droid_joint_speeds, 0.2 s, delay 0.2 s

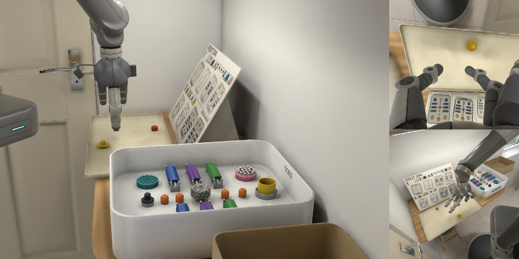R joints -26 18 47 129 -30 46 -63, 202 380 113, -2 2 -100, -73 68 3, 49, tips 0 -37 175, 30 125 157, 0 35 178, -30 124 157. Torso joints 758. Base. Camera 1130 -534 539, -55 77 -34, 81 58 0

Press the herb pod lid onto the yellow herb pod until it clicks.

[-0.32, 0.10, -0.06, 0.05, -0.12, -0.15, 0.42, 0.68, 0.000, 0.000, 0.000, 0.000, 0.000, 0.000, 0.000, 0.000, 0.000, 0.000, 0.000, 0.000, 0.000, 0.000, 0.000, 0.00]
